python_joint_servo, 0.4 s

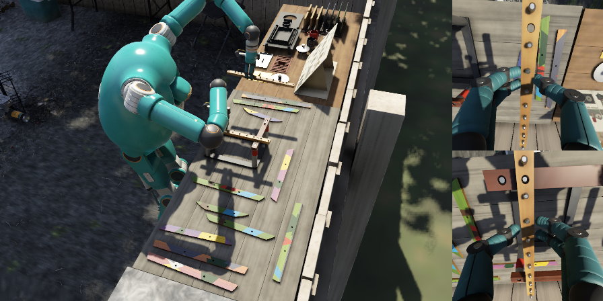R joints 79 44 -67 125 76 -94 21, 339 -66 888, 4 1 -100, 27 96 2, 23, tips 0 -20 145, 12 20 146, -12 20 147. L joints 124 74 -124 105 -68 62 117, 458 288 953, -1 0 -100, 25 97 0, 13, tips 0 15 145, 12 -15 146, -12 -15 146. Torso joints 469. Base. Camera 504 -1520 2134, -7 72 -69, 100 8 -2
right.servo_j([1.372, 0.763, -1.170, 2.180, 1.322, -1.644, 0.362])
right.gripper.move(0.023)
right.move_thumb(0.000, -0.020, 0.145)
right.move_index(0.012, 0.020, 0.146)
right.move_middle(-0.012, 0.020, 0.147)
left.servo_j([2.166, 1.283, -2.158, 1.839, -1.186, 1.074, 2.050])
left.gripper.move(0.013)
left.move_thumb(0.000, 0.015, 0.145)
left.move_index(0.012, -0.015, 0.146)
left.move_middle(-0.012, -0.015, 0.146)
torso.move(0.469)
base.move(0.000, 0.000, 0.000)

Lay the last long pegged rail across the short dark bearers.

right.servo_j([1.420, 0.876, -1.065, 2.231, 1.472, -1.689, 0.321])
right.gripper.move(0.038)
right.move_thumb(0.000, -0.027, 0.145)
right.move_index(0.012, 0.027, 0.146)
right.move_middle(-0.012, 0.027, 0.147)
left.servo_j([2.127, 1.207, -2.081, 1.840, -1.204, 1.084, 1.769])
left.gripper.move(0.000)
left.move_thumb(0.000, -0.014, 0.129)
left.move_index(0.012, 0.010, 0.134)
left.move_middle(-0.012, 0.010, 0.134)
